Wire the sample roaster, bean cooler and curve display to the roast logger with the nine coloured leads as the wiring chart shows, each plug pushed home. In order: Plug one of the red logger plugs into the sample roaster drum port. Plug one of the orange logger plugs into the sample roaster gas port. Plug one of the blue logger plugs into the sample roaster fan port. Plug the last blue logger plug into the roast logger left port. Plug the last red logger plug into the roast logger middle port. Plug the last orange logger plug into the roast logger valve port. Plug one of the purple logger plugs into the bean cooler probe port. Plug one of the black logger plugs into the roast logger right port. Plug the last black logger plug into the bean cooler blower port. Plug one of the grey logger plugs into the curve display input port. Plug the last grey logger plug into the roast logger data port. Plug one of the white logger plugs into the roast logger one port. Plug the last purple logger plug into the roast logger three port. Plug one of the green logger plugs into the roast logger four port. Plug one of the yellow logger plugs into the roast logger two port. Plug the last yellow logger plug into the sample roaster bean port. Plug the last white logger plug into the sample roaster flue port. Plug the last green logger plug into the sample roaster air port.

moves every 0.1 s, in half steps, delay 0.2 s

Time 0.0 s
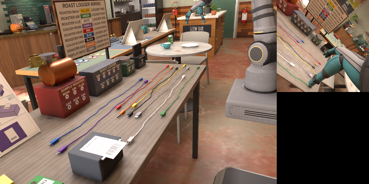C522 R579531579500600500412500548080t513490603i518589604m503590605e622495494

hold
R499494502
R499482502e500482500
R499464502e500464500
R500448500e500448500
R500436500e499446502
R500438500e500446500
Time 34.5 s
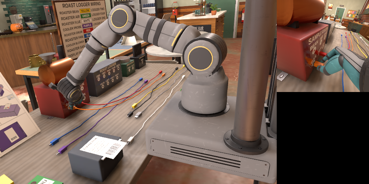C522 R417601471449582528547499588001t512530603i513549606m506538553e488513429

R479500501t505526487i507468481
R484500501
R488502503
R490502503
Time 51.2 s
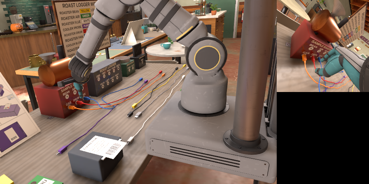C522 R431583462494596526460474588014t512521604i513559605m505537562e498489409

R495488451512466469500
R495490451512468469500
R495490451510468470500
R494490452510466470500
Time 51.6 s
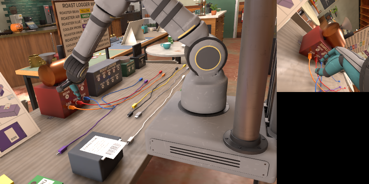C522 R430581454506594532440478577014t512521604i513559605m505537562e500487407

R494490452512466469500
R495490451512466469500
R495490451512468469500
R496490452510468470500e505496484
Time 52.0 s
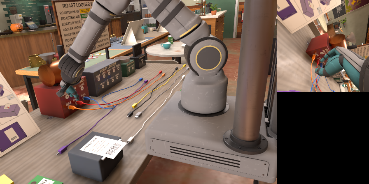C522 R429580446515590541423485562014t512521604i513559605m505537562e501486405

R496490459509472474500
R497492465507476478500
R496494472506480482500
R497496480505486486500
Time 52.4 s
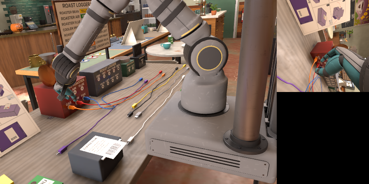C522 R429578439522584549412495547014t512521604i513559605m505537562e502486403

R499498489
R501498496501496496500
hold
hold
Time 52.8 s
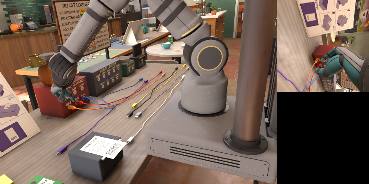C522 R428577436523582553409500541014t512521604i513559605m505537562e502486402

hold
hold
B500496500
B500489500
B500480500
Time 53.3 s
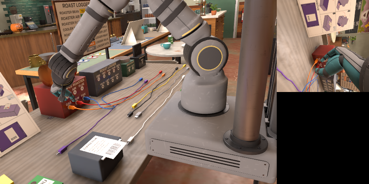C522 R429577436524582553409500541014t512521604i513559605m505537562e502486403

R501500506 B500472500
B500464500
B500457500
B500451501
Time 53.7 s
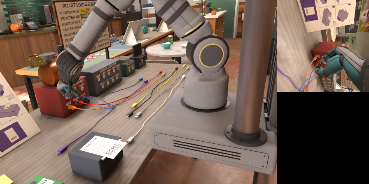C522 R433577446524582552409500541014t512521604i513559605m505537562e507486413

B500445501
B500439500
B500435500
B500431500
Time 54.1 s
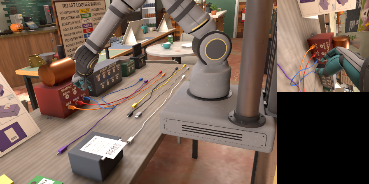C522 R443577467524582552409500541014t512521604i513559605m505537562e516486433

B500429501
B500427501
B500426500
B500426500
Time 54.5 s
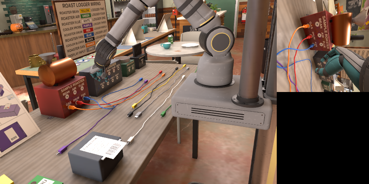C522 R456577493523582552409500540014t512521604i513559605m505537562e529486459

B500428500
B500430501
B500433501
B500437500
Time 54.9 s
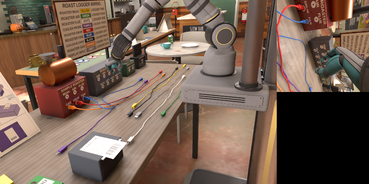C522 R469577521523582552409500540014t512521604i513559605m505537562e542486487

B500442500
B500447500
B500453500
B500461500
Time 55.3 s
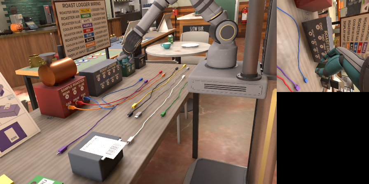C522 R480577543523582552408500540014t512521604i513559605m505537562e553486509

B500468501
B500476501
B500484500
hold
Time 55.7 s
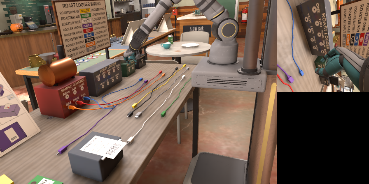C522 R486577556523582552408500540014t512521604i513559605m505537562e559486522

hold
hold
hold
hold
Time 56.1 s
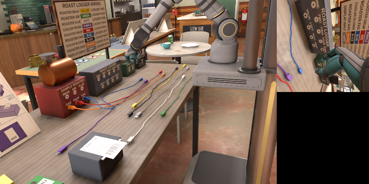C522 R486577557523582553408500540014t512521604i513559605m505537562e560486524

R504510508
R506524515500502500500
R509542527
R512554534500504500500
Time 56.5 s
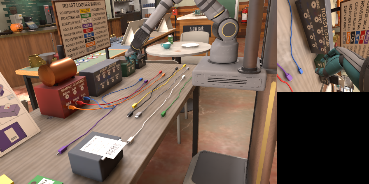C522 R487579558523582552409500541014t512521604i513559605m505537562e559486524

R515564539
R516568542500504500500
R517570543499504502500
R516570542499504502500
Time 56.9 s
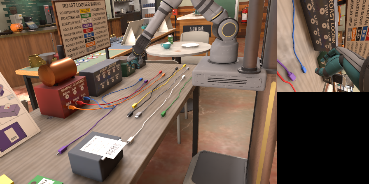C522 R489589564525582552409500542014t512521604i513559605m505537562e554490525

R516568542499504502500
R515564539500504500500
R514558534
R512550527
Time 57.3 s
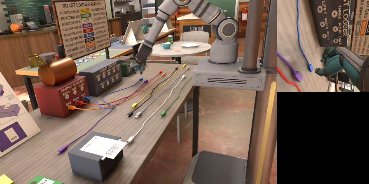C522 R491600571526582551411500545014t512521604i513559605m505537562e549497527

R510540520
R508532516
R504520511
hold
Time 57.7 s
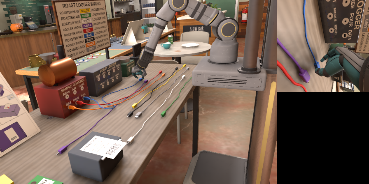C522 R493608574526582551411500545014t512521604i513559605m505537562e546502528

hold
hold
Rt500502500i500497500
R502502501t500504500i500495500
Rt500504500
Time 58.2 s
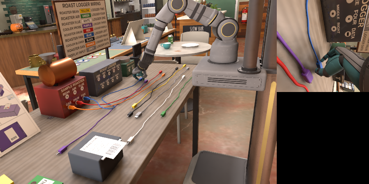C522 R493609575526582551411500545014t512521604i513558605m505537562e545503528

Rt500504500i500495500
Rt500504500i500495500
Rt500504500i500495500
R500498500t500504500i500494500
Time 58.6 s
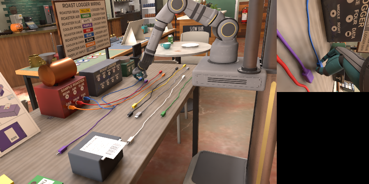C522 R494610575526582551411500545007t513525604i513553606m505537562e545503528

R500494500t501500500i500498500
R500480500t501505499i501494498m500500499
R499464502t501510497i502489496m500500497
R499440502t501514495i502487494
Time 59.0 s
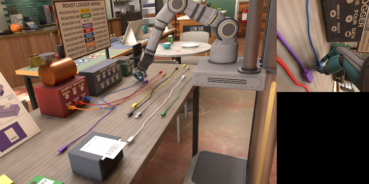C522 R493608575526582551411500545004t513526605i513549606m505537562e546502528

R498424499502498501500i502488495m500500497
R496420489502486504500t501515495i502487495m500500497
R490430480505476506500
R485454471508466509500t501514496m500500497
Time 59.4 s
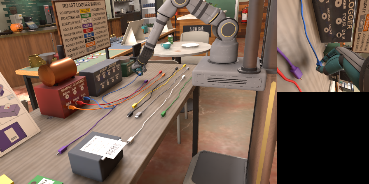C522 R493598574524582552410499543003t513528604i513549605m505537559e551495528

R481478465510460510500
R481494463511456511500
R479502461510454513500m500500498
R479504461510454513500
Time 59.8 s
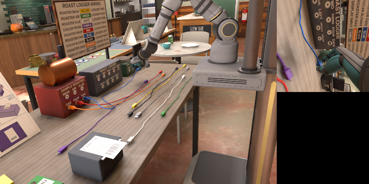C522 R490592569508580560403492523002t513528604i513549605m505537556e555490526

R479504461509454512500
R479504461508454509500m500500498
R479502461507454508500
R478502463505454506500
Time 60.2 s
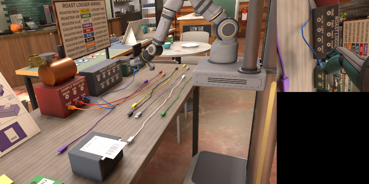C522 R485592563486576564401485496002t513528604i513549605m505537555e555490528

R478502463505452504500
R478502463504452501500
R478502463504452498500
R477502465504452495500
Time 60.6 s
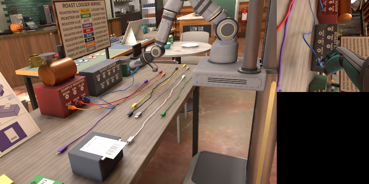C522 R481593556467573560406483469003t513528604i513549605m505537553e555491531

R477502465502452494500
R477502465502454491500
R477500465501454488500
R477500465501454486500
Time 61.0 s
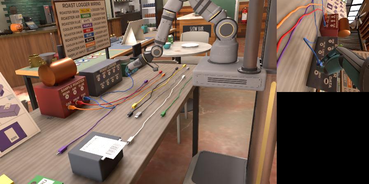C522 R476593549454573551418487445003t513528604i513549605m505537553e555491535

R476500466499454484500
R476500466499454484500
R476502469499454484500
R472504471501456486500
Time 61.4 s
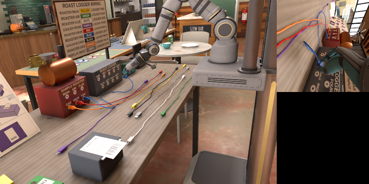C522 R472594543449577538434494425002t513528604i513549605m505537553e556493541

R466508479501460486500
R454522495503470490500
R446536509502480494500
R451538515
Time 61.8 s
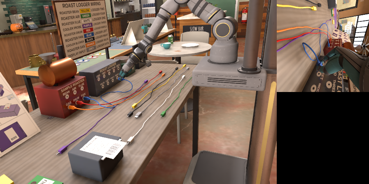C522 R466595538448581527453499412002t513528604i513549605m505537553e555498549

R461532515
R477518510500498500500
hold
hold
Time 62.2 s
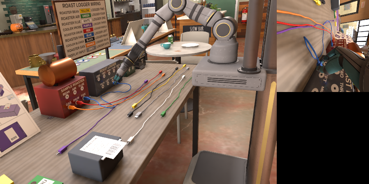C522 R459601541448582525457500410003t513528604i513549605m505537553e549507549

hold
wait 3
R491500506500502500500
R480500510
R473500512500504500500
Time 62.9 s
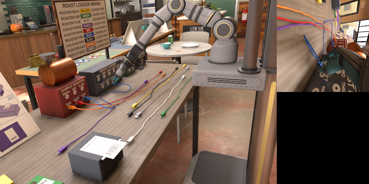C522 R459601541448582525457500410003t513528604i513549605m505537553e548507549

R474500511
R479498511
R483498509
hold
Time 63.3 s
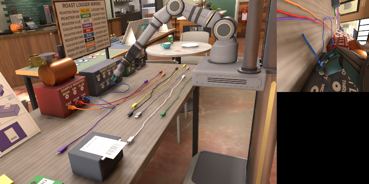C522 R454601543449582526455500411003t513528604i513549605m505537553e546510547

hold
hold
hold
R495498506t502521491i504480491
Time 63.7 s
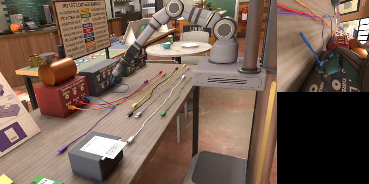C522 R453601543449582526455500411003t513528604i513549605m505537553e546511546

R493500510t502527487i505474487
R491500511
R490500513
R489500511i505473486
R487500513
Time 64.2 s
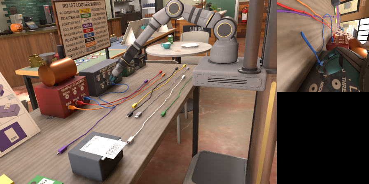C522 R453601544449582525456500410001t514529604i514549605m505537553e545511546

R486500515
R485500516
R483500515
R485500513
